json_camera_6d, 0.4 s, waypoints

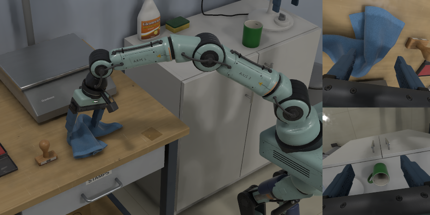R 476 -392 2044, -3 80 60, -81 34 -49, 94. L -239 51 1618, -32 78 54, -77 13 -63, 79. Camera 1941, 3 -80 -60
{"right": {"position": [0.476, -0.392, 2.044], "rotation": [0.591, 0.493, -0.638, -0.806, 0.336, -0.487], "gripper": 0.094}, "left": {"position": [-0.239, 0.051, 1.618], "rotation": [0.559, 0.615, -0.556, -0.767, 0.129, -0.629], "gripper": 0.079}}

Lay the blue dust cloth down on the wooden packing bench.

{"right": {"position": [0.476, -0.392, 2.044], "rotation": [0.591, 0.493, -0.638, -0.806, 0.336, -0.487], "gripper": 0.094}, "left": {"position": [-0.182, -0.018, 1.574], "rotation": [0.559, 0.615, -0.556, -0.767, 0.129, -0.629], "gripper": 0.094}}
